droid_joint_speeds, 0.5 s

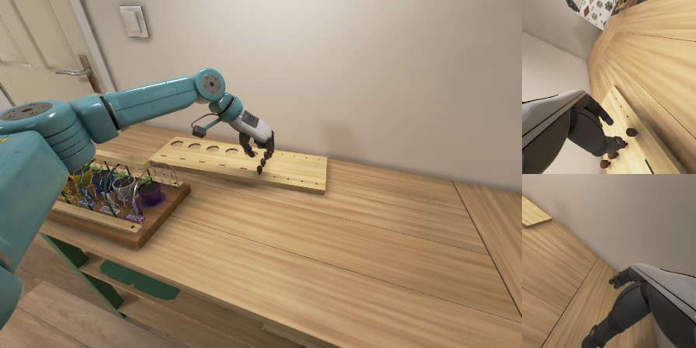R joints 89 54 -28 118 70 -115 43, 503 -308 238, 0 0 -100, 100 0 0, 96, tips 15 -12 123, 21 106 124, 4 106 125. L joints 107 51 -89 75 112 -57 -64, 664 282 90, 33 8 -94, -25 97 -1, 15, tips 15 -26 124, 15 -67 126, 6 -43 74. Torso joints 174. Base. Head 27 37. Camera 206 40 419, 70 37 -61, 46 -89 0

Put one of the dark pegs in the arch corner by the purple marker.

[0.00, 0.00, 0.00, 0.00, 0.00, 0.00, 0.00, 0.00, 0.000, 0.000, 0.000, 0.000, 0.000, 0.000, 0.000, 0.000, 0.000, -0.06, -0.01, 0.02, -0.03, 0.02, 0.01, -0.11, 0.85, 0.000, 0.000, 0.000, 0.000, 0.000, 0.000, 0.000, 0.000, 0.000, 0.000, 0.000, 0.000, 0.000, 0.00, 0.00]
